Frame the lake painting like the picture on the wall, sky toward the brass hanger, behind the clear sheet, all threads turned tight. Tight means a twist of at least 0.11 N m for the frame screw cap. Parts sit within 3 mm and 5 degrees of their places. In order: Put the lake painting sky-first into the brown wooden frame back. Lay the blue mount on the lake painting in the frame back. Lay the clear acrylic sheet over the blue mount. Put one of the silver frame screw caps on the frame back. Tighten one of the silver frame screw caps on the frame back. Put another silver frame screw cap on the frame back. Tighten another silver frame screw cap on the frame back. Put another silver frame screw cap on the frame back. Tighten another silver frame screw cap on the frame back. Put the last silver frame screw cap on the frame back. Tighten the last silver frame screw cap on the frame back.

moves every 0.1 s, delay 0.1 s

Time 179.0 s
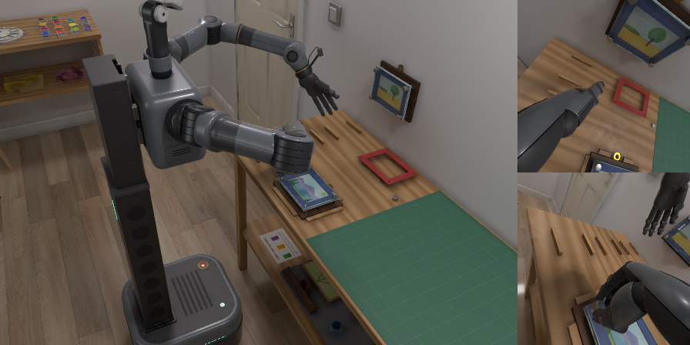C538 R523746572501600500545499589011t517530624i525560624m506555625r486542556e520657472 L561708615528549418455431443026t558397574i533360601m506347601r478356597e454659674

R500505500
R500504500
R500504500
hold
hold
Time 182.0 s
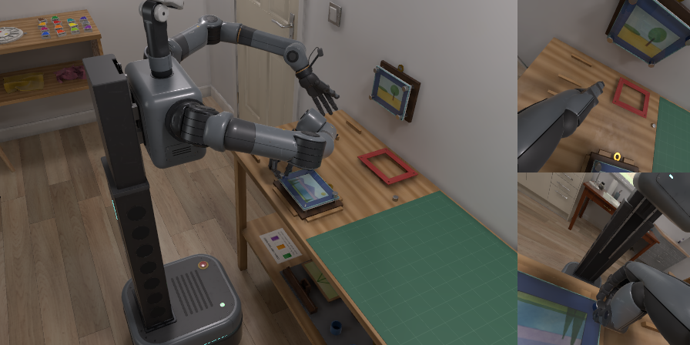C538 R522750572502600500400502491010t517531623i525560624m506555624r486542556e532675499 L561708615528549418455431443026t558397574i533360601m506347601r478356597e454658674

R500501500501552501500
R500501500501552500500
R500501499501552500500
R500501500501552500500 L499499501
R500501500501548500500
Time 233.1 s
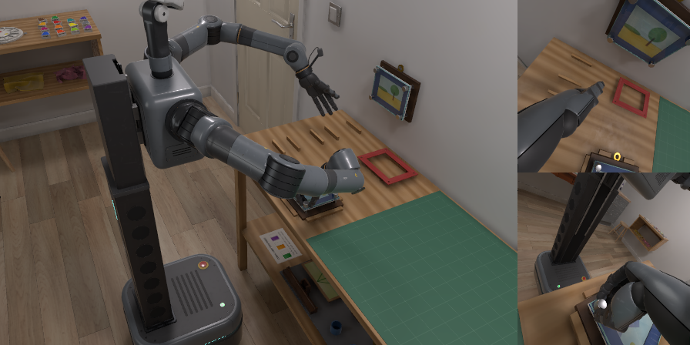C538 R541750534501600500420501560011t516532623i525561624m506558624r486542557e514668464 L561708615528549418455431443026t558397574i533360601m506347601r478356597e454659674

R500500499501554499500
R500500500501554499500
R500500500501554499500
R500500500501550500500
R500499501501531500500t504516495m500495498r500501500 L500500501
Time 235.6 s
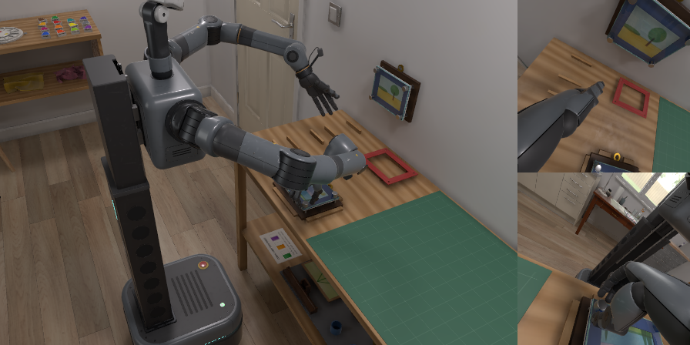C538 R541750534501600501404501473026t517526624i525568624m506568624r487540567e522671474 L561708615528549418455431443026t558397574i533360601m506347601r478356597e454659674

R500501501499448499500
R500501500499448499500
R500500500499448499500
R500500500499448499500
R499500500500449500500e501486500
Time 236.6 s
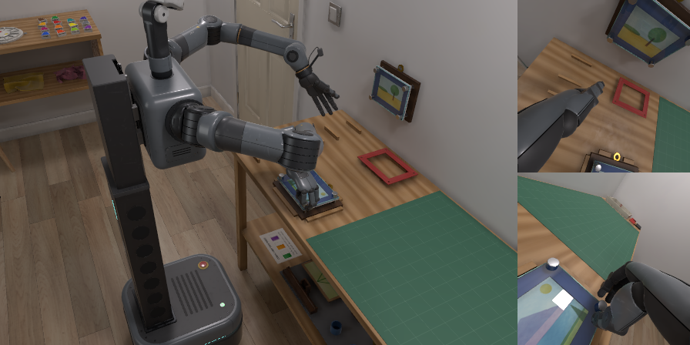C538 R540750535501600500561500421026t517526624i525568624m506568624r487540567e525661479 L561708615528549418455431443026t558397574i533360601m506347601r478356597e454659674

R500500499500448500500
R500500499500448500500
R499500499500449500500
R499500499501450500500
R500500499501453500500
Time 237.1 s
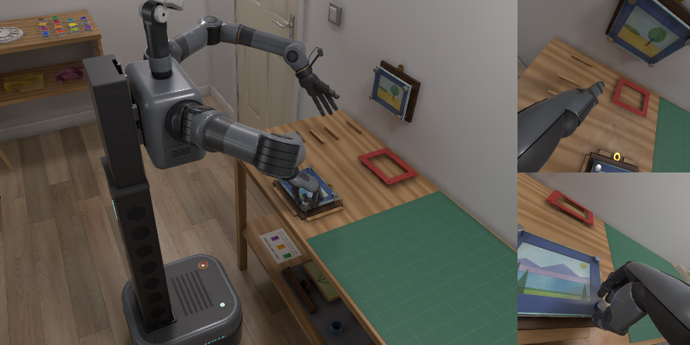C538 R540750535501600500600499506026t517526624i525568624m506568624r487540567e510652462 L561708615528549418455431443026t558397574i533360601m506347601r478356597e454659674

R500500498500457501500
R501499499500468500500 L500500501
R502499500501485500500
hold
hold
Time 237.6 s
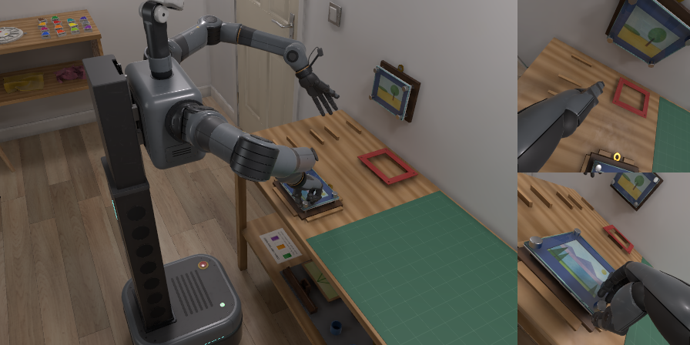C538 R540750534502600500581499558026t517526624i525568624m506568624r487540567e498647453 L561708615528549418455431443026t558397574i533360601m506347601r478356597e454659674

R501500499
L500500499
R500500499
Rt500506500i500496500m500496500
R500501500
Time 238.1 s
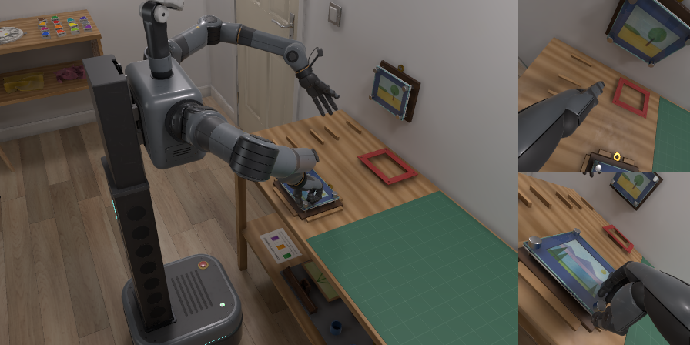C538 R540750534501600500582499558026t517526624i525568624m506568624r487540567e498647453 L561708615528549418455431443026t558397574i533360601m506347601r478356597e454659674

R500501500501501500500i500495500m500496500
Rt500500499i500495500m500495500
R500500500500502500500i500495500
R500500500500504500500i500499500m500495500
R500500500500507500500i500501500m500495500
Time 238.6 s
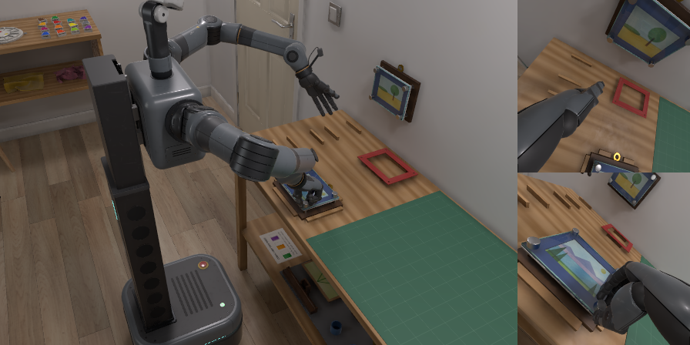C538 R540750534501600501583499556016t517529623i525562625m506561624r487540567e498647453 L561708615528549418455431443026t558397574i533360601m506347601r478356597e454659674

R500500500500510500500t500499500m500495500
R500500500500517500500m500495500
R499500500500525500500t501504500i500496499m500498499e517503512
R499500501500535500500t501509498i500494498m500497497r500500497
R500500502500545500500t501513497i499492498m500496497
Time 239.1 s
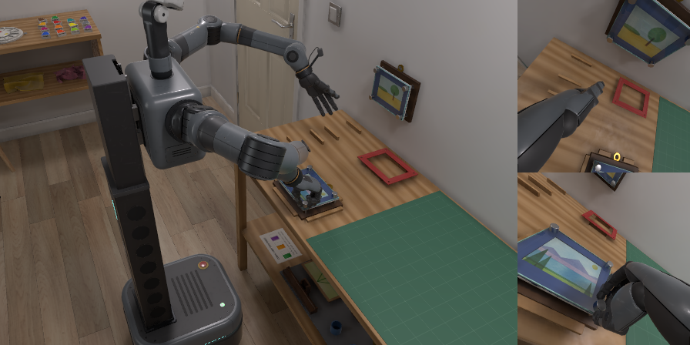C538 R540750534501600501597499526014t517529623i525562625m506557625r487540566e502648456 L561708614528549418455431443026t558397574i533360601m506347601r478356597e454659674

R500500502499552500500t502514496m500495497r500500497
R500499502499554500500r500500497 L500500501
R500499502499553500500t503515496i499492498m500493498r500500497
R500499502500553500500r500500497e526518535
R500500502500554500500m500493497r500500497
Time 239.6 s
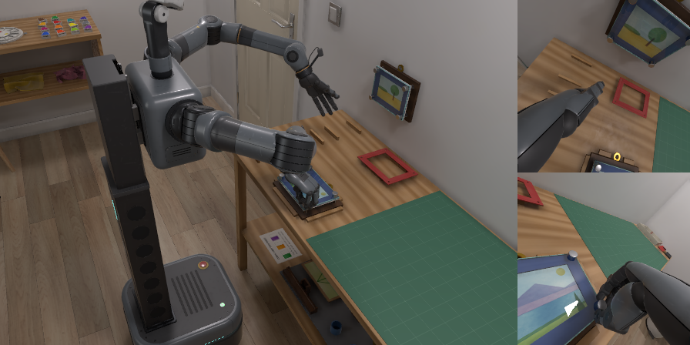C538 R540750534501600501577500436011t516531623i525561625m506557624r487540561e520657472 L561708615528549418455431443026t558397574i533360601m506347601r478356597e454659674

R501499502499554500500
R501499501500553500500i499491497r500501497
R500500501500553500500
R500500501500554501500
R500499500501554501500t504513496r500501499e500509501
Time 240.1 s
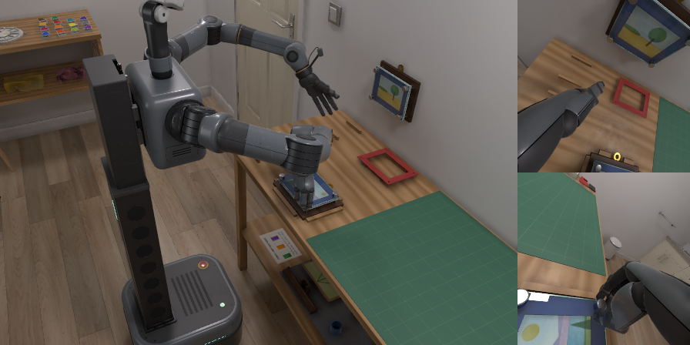C538 R540750534502600500487501401011t516532623i525561625m506556624r487541557e527666483 L561708615528549418455431443026t558397574i533360601m506347601r478356597e454659674

R500499500501553500500
R500500500500553500500
R500500499500553500500
R500499498501553500500
R500499498501553500500t502514496m500496498r500501500 L499499499
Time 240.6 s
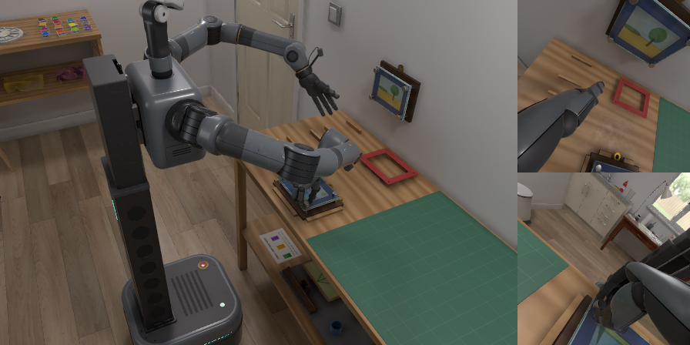C538 R540750535502600500410501457011t517531623i525561625m506555624r487542557e525671480 L561708615528549418455431443026t558397574i533360601m506347601r478356597e454659674

R500500498501553500500
R499500499501553500500
R499499499500553500500
R499499499500553500500
R499499499501553500500
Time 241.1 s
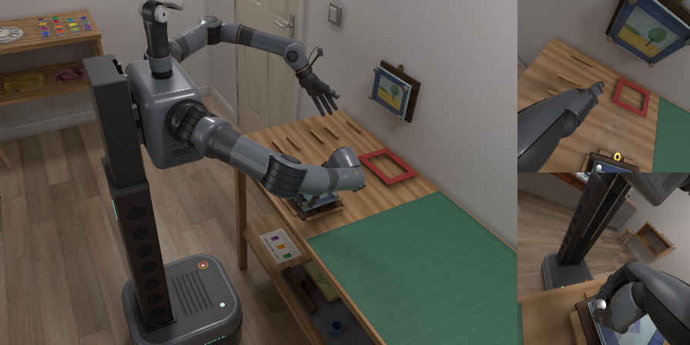C538 R541750534501600499415501553011t517531623i525561625m506555624r486543557e515669465 L561708615528549418455431443026t558397574i533360601m506347601r478356597e454659674

R498499499501553499500
R498500499501553499500
R498500499501553499500
R498500500500553499500 L500500501
R498499501501541499500 L500500501
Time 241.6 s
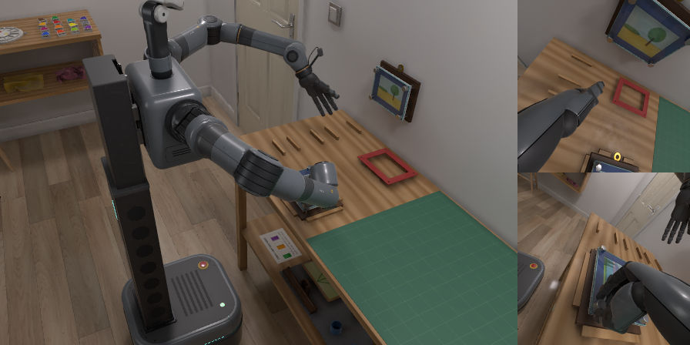C538 R541750534501600499498501600011t517531623i525561625m506556624r486543557e500657452 L561708615528549418455431443026t558397574i533360601m506347601r478356597e454659674

R498499501502520499500
hold
hold
hold
hold
R499498500499499500500t501507498i500495498m500498499
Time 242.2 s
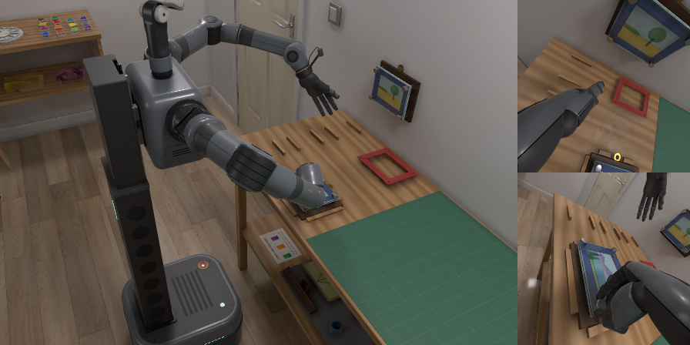C538 R541750534502600501526499597011t517531623i525561625m506556624r486543557e496652451 L561708615528549418455431443026t558397574i533360601m506347601r478356597e454659674

R499498500499498500500t500499500i500499500m500499500
R499498500500491500500i500501500m500501500
R499498499500483500500t500498500i500501500m500502500
R499499499500468500500t500498500i500502500
R499500500500455500500t500497500i500502500m500502500e519518508 L500500499
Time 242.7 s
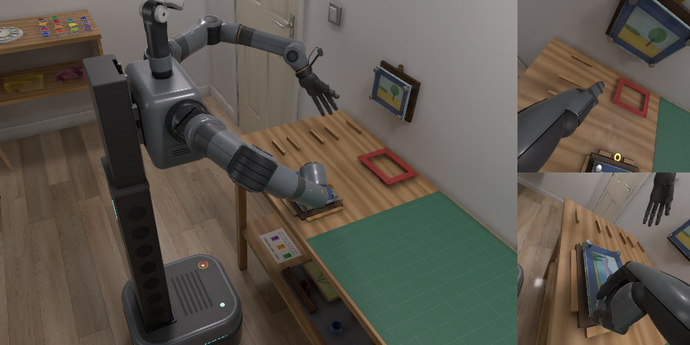C538 R541750534501600500513500599015t517529623i525563625m506558625r486543557e497653451 L561708615528549418455431443026t558397574i533360601m506347601r478356597e454659674

R499500500500450500500t500495500i501506499m500510499r500499504
R500500500499448500500t500497500i500505499m500511499r500499505
R500500499499448500500m500509500r500499505
R500499500499448500500t500501500m500503501r500499505
R500500500499449500500i500499500m500499500r500499505
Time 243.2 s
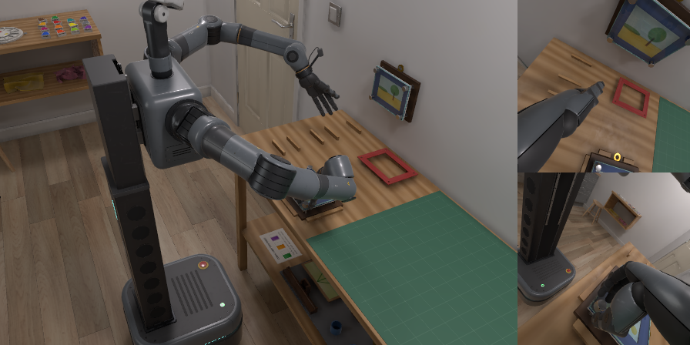C538 R540750533502600501429501571027t516525623i525569624m506569624r487542561e509665459 L561708614528549418455431443026t558397574i533360601m506347601r478356597e454659674

R501500501499449500500i500499500m500498500r500499504e527511532
R501500501499448500500m500499500
R500500500499448499500
R499500500499448499500
R499500501499448499500
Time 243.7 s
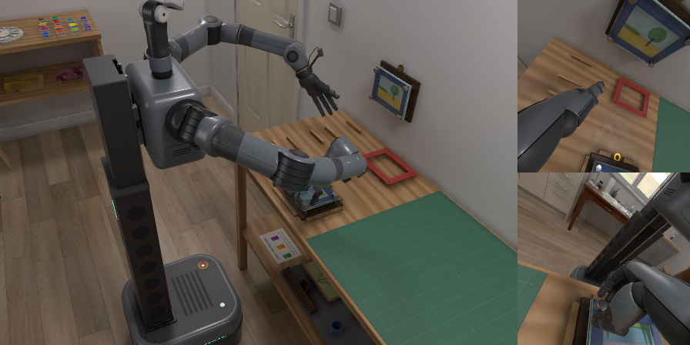C538 R541750534501600501402501482026t517526623i525568624m506568624r487540566e522671474 L561708615528549418455431443026t558397574i533360601m506347601r478356597e454659674

R500500500499448499500
R500500500499448499500
R500500501499448499500
R499500501499449499500
R499500500499449500500e501486500
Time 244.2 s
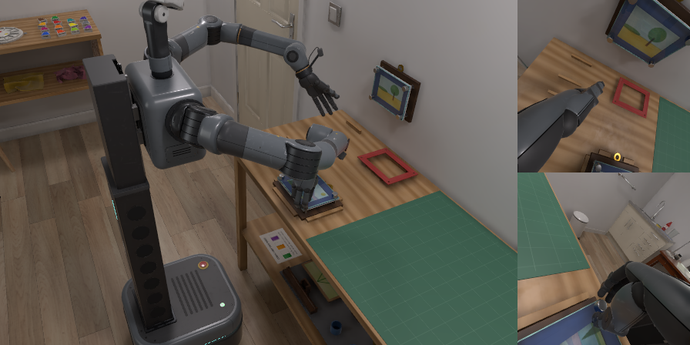C538 R541750534502600501460502408026t517526623i525568624m506568624r487540566e527669482 L561708615528549418455431443026t558397574i533360601m506347601r478356597e454659674

R500500500500449500500
R500500500500449500500
R499500500500448500500
R499499500500448500500
R499499499500449500500
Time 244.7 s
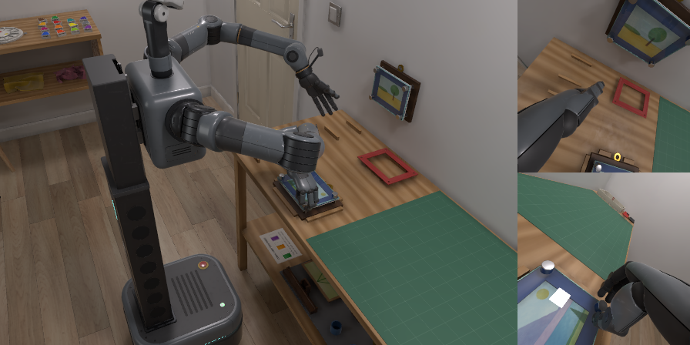C538 R541750534501600501553500415026t517526623i525568624m506568624r487540566e525661478 L561708615528549418455431443026t558397574i533360601m506347601r478356597e454659674

R499500499500449500500
R499500499500449499500
R500500499500449499500
R500500499500449500500
R500500499500453500500
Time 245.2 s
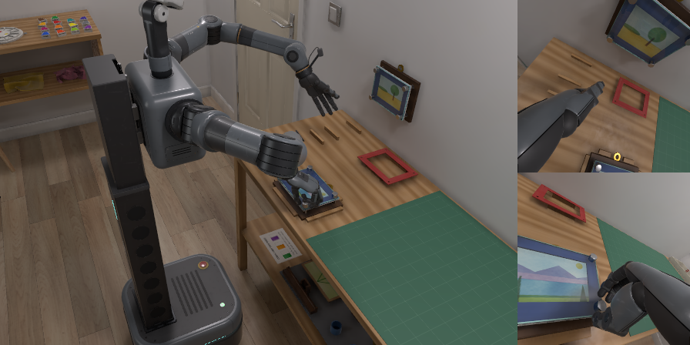C538 R540750534502600500600498496026t517526623i525568624m506568624r487540566e510652461 L561708615528549418455431443026t558397574i533360601m506347601r478356597e454659674

R499500499500457501500
R501500499500468501500 L500500501
R503499499501485500500
hold
hold
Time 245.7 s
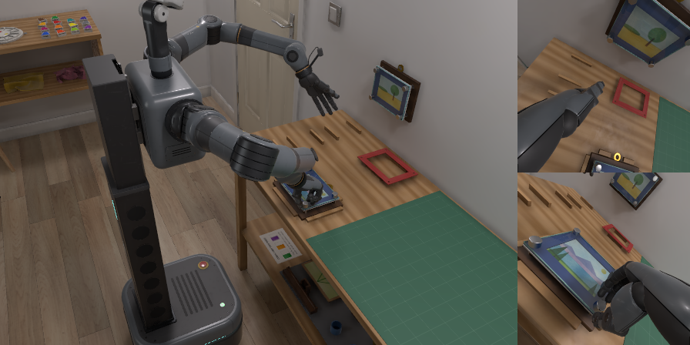C538 R540750534502600500581499558026t517526623i525568624m506568624r487540566e497647453 L561708615528549418455431443026t558397574i533360601m506347601r478356597e454659674

hold
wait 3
R500500499
hold
hold
hold
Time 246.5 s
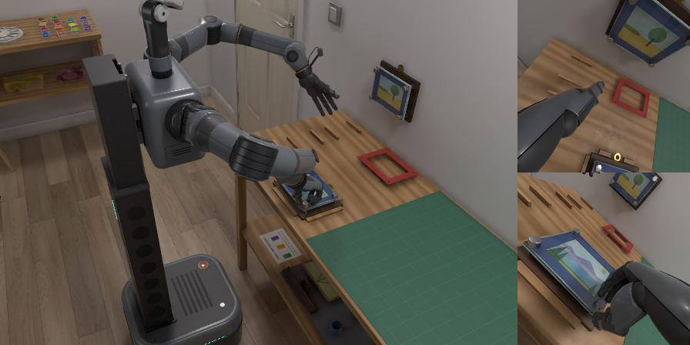C538 R540750533501600500582499558026t517526623i525568624m506568624r487540566e497647453 L561708615528549418455431443026t558397574i533360601m506347601r478356597e454659674

R500501501t500504500i500496500m500495500
hold
R500501501500501500500i500496500m500495500
R500500500500502500500t500503500i500496500m500495500
R500500500500503500500t500499500i500496500m500495500
R500500500500505500500t500498500i500496500m500495500
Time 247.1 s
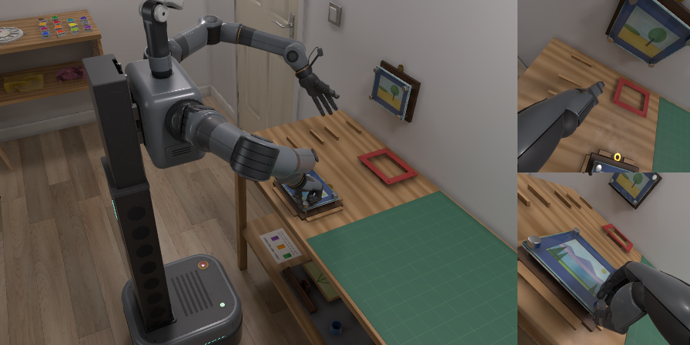C538 R540750534501600500582499557017t516529623i525563624m506562625r487540566e498647453 L561708615528549418455431443026t558397574i533360601m506347601r478356597e454659674

R500500501500508500500i500501500m500495500
R500500500500513500500i500501500m500495500
R499500500500521500500t500501500i500499500m500499500
R499500500500530500500t501506499i500496499m500498498
R499500501500541500500t501512497i499493498m500496497r500500497e531508522
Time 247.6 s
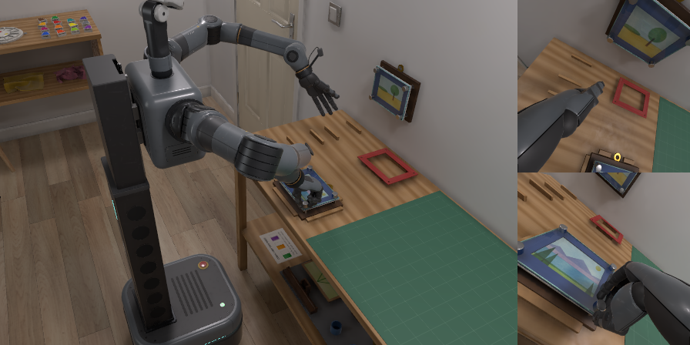C538 R540750534501600500593499537016t516528623i525562625m506557625r487540566e501648455 L561708615528549418455431443026t558397574i533360601m506347601r478356597e454659674

R500500501500549500500t502515496i499491497m500493496 L500500500
R500499501500553499500r500500497
R500500501499554500500m500493497r500500497
R500499502499554500500t503514496r500500497
R500499502500554500500r500500497 L499500501
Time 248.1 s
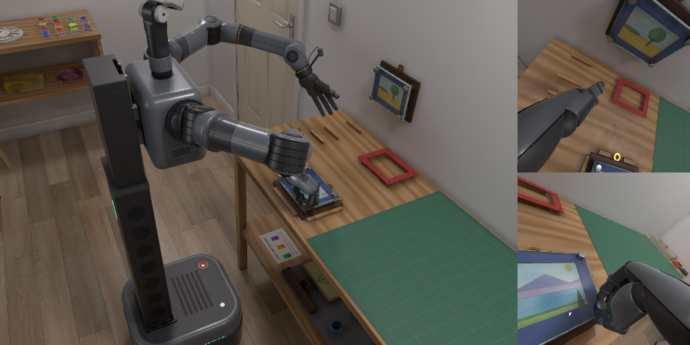C538 R540750534501600501587500452011t516530623i525560624m506556624r487541563e519656470 L561708615528549418455431443026t558397574i533360601m506347601r478356597e454659674

R500500502500553500500r500500497
R500500501500553501500e512516521 L500500500
R500499500500554501500t502514496r500501497
R501499500500554500500 L500500499
R501500500500554500500
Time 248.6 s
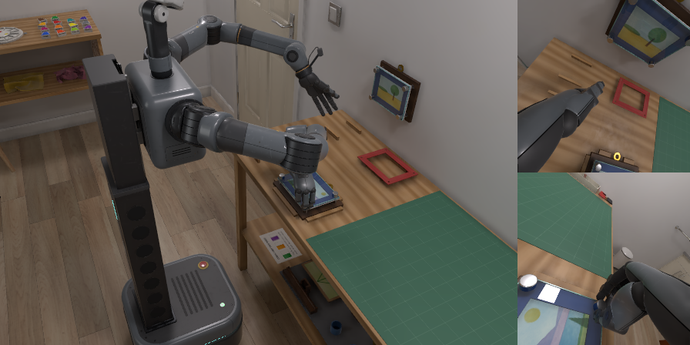C538 R540750534502600501506501400011t516530623i525560624m506556624r487541558e527666482 L561708615528549418455431443026t558397574i533360601m506347601r478356597e454659674

R500500500501554501500m500495498r500501499
R500499500501553501500
R500500499501553500500
R500500499501554500500
R500499499501554500500e487498477
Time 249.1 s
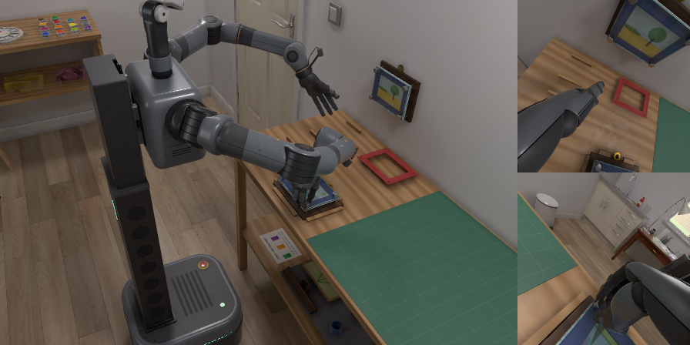C538 R540751534502600500420502440011t516530623i525560624m506556624r486542556e525672480 L561708615528549418455431443026t558397574i533360601m506347601r478356597e454659674

R500499498501554500500
R500499498501551500500
R501499499501532500500
R501499499501512500500
hold
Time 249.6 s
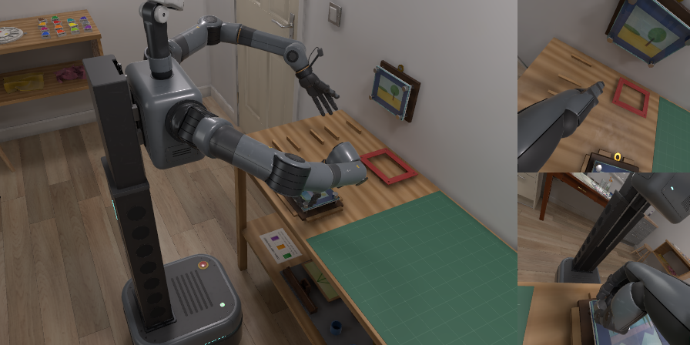C538 R540750534502600500403502523011t516531623i525560624m506557625r486542556e518671468 L561708614528549418455431443026t558397574i533360601m506347601r478356597e454659674

hold
Rt503510497i499494498m500495497
R501499499501500501500t501503499i500498499m500498499
R501499499501499502500t500499500i500501500m500501500
R501499499501498503500t500499500i500501500m500501500
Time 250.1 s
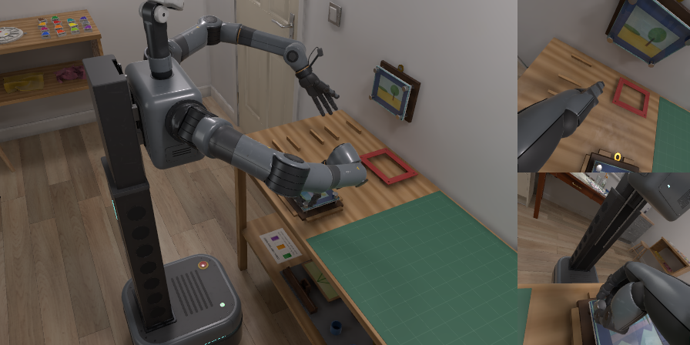C538 R540750534501600501403501525012t516531623i525561624m506557624r486542556e518671468 L561708615528549418455431443026t558397574i533360601m506347601r478356597e454659674

R501499499501498504500t500498500i500501500m500502500
R501499499501498504500t500497500i500502500m500502500
Rt500495500i500505500m500506500r500499502
R500499500500499501500m500510499r500499505
Rt501499500m500510499r500498506
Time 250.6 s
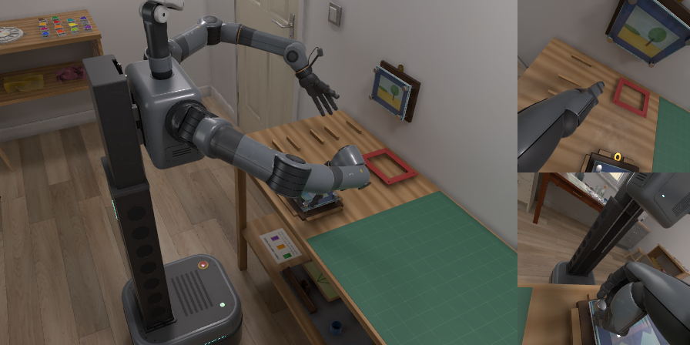C538 R541750533495600502403495522020t516527623i525565625m506561625r487542557e519672469 L561708615528549418455431443026t558397574i533360601m506347601r478356597e454659674

R500500500m500504500r500499506
Rt501503501i500497500m500497501r500499506
Rt500505501i500495500
Ri500495500m500495500
Rt500505500i499495500m500494500
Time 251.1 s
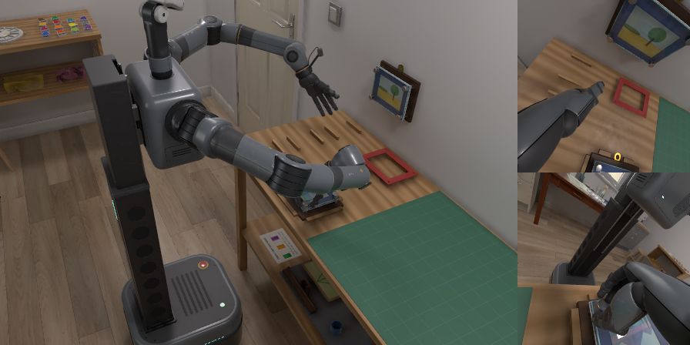C538 R541750533494600502402494521022t517527624i525565625m506566625r487540566e519672469 L561708615528549418455431443026t558397574i533360601m506347601r478356597e454659674

R500501500t500505500i499495500m500494500 L499500501
Rt500503500i500499500m500494500
R500501500500501500500t500500499m500494499
Rt501513496i499492497m500494497r500500499
R500501500500502500500t503525490i499486495m500490494r500500497 L501500499
